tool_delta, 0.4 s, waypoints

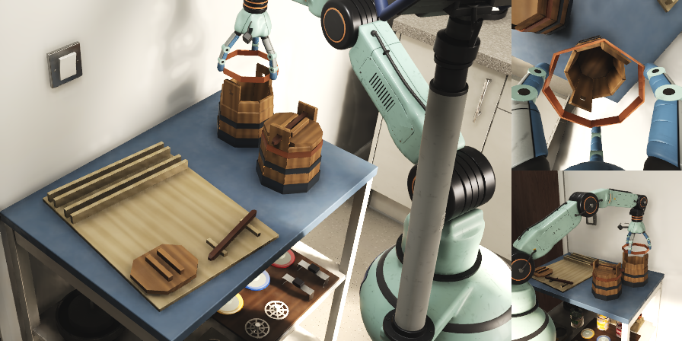R 48 865 1573, -2 100 1, -77 -2 63, 138, tips 0 -78 147, 66 38 147, -67 38 147. Base. Camera 1079, 5 61 79, 100 -7 0

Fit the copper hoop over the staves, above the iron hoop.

R501502539500498502485t501513503i485489504m515490504 B500500500
